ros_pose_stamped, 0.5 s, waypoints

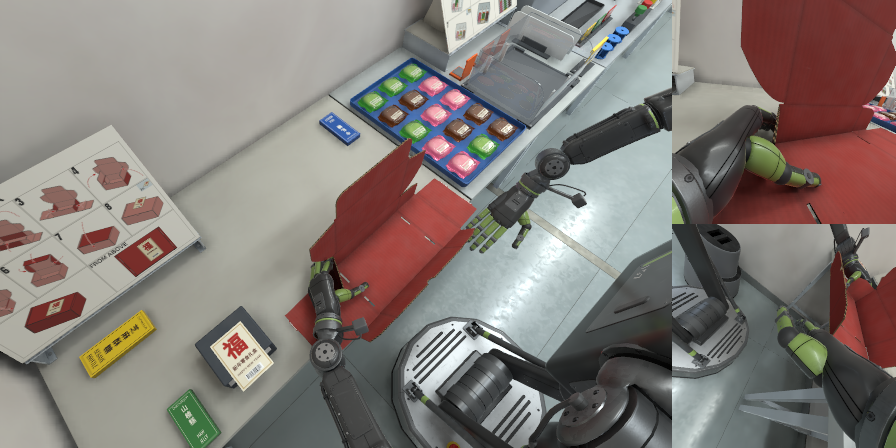R 304 -216 747, 0 -2 -100, -2 100 -2, 41, tips 74 92 59, 26 143 96, 4 153 102, -18 145 97, -40 124 84. L 472 205 796, 22 -81 -54, -94 -3 -35, 91, tips 38 10 122, 20 -101 126, 4 -91 126, -12 -107 122, -28 -105 102. Base. Camera 249 422 1597, 37 -31 -87, -64 -77 0
right_pose: {position: {x: 0.3039, y: -0.2157, z: 0.7466}, orientation: {x: -0.009, y: 1.000, z: -0.011, w: 0.002}}
right_gripper: {position: 0.0410}
right_thumb: {thumb_x: 0.0736, thumb_y: 0.0923, thumb_z: 0.0589}
right_index: {index_x: 0.0264, index_y: 0.1434, index_z: 0.0964}
right_middle: {middle_x: 0.0044, middle_y: 0.1532, middle_z: 0.1016}
right_ring: {ring_x: -0.0176, ring_y: 0.1449, ring_z: 0.0975}
right_little: {little_x: -0.0401, little_y: 0.1239, little_z: 0.0842}
left_pose: {position: {x: 0.4720, y: 0.2046, z: 0.7955}, orientation: {x: 0.571, y: -0.668, z: 0.432, w: 0.203}}
left_gripper: {position: 0.0906}
left_thumb: {thumb_x: 0.0378, thumb_y: 0.0095, thumb_z: 0.1220}
left_index: {index_x: 0.0205, index_y: -0.1012, index_z: 0.1256}
left_middle: {middle_x: 0.0040, middle_y: -0.0910, middle_z: 0.1257}
left_ring: {ring_x: -0.0124, ring_y: -0.1069, ring_z: 0.1216}
left_little: {little_x: -0.0281, little_y: -0.1047, little_z: 0.1020}
base: {forward: 0.0000, left: 0.0000, turn_left: 0.000}

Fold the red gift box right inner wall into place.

right_pose: {position: {x: 0.2873, y: -0.1810, z: 0.7670}, orientation: {x: 0.125, y: 0.991, z: 0.050, w: 0.008}}
right_thumb: {thumb_x: 0.0738, thumb_y: 0.0934, thumb_z: 0.0578}
right_index: {index_x: 0.0264, index_y: 0.1436, index_z: 0.0962}
right_middle: {middle_x: 0.0044, middle_y: 0.1534, middle_z: 0.1014}
right_ring: {ring_x: -0.0175, ring_y: 0.1447, ring_z: 0.0974}
right_little: {little_x: -0.0401, little_y: 0.1246, little_z: 0.0830}
left_pose: {position: {x: 0.4690, y: 0.2014, z: 0.7833}, orientation: {x: 0.567, y: -0.680, z: 0.431, w: 0.177}}
left_gripper: {position: 0.0748}
left_thumb: {thumb_x: 0.0000, thumb_y: 0.0053, thumb_z: 0.1217}
left_index: {index_x: 0.0209, index_y: -0.1003, index_z: 0.1251}
left_middle: {middle_x: 0.0040, middle_y: -0.0914, middle_z: 0.1255}
left_ring: {ring_x: -0.0124, ring_y: -0.1062, ring_z: 0.1216}
left_little: {little_x: -0.0283, little_y: -0.1040, little_z: 0.1023}
base: {forward: 0.0007, left: 0.0002, turn_left: -0.001}
